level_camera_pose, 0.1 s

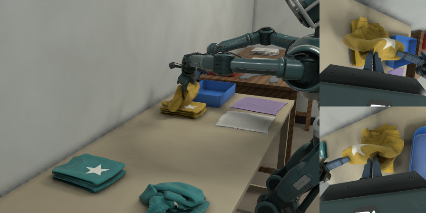R 183 520 2078, -51 80 -32, 19 47 86, 5. L 128 521 1964, -9 79 60, 55 -47 69, 4. Base. Camera 676, 0 30 95, 100 0 0
R546630770449580468519547586005 L532630741491579560555453569004 B500500500

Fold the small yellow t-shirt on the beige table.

R549634768454582466522548585000 L535635739498582557551452571000
